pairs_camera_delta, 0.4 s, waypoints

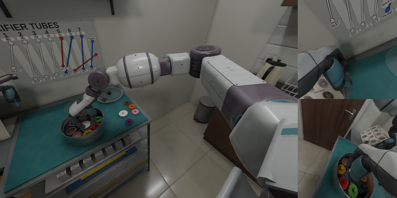R -307 125 579, 0 79 61, -92 23 -31, 10, tips 21 37 153, 23 81 155, 9 53 91. L -723 27 643, 0 78 62, 69 45 -57, 15, tips 24 -33 133, 26 -83 135, 8 -54 93. Base. Camera 1420, 0 -78 -62

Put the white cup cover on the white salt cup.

R: position x=+63 y=-57 z=+56 rotation rx=+0.1 ry=+2.7 rz=+2.1 grip=-1 thumb thumb_x=+0 thumb_y=+1 thumb_z=+0 index index_x=+0 index_y=-1 index_z=-1 middle middle_x=-1 middle_y=+1 middle_z=+3 | L: position x=+1 y=+0 z=+1 rotation rx=-0.1 ry=+0.0 rz=+0.0 grip=-1 thumb thumb_x=+0 thumb_y=+0 thumb_z=+0 index index_x=+0 index_y=+0 index_z=+0 middle middle_x=+0 middle_y=+0 middle_z=+0 | base forward=+0 left=+0 turn_left=+0.0
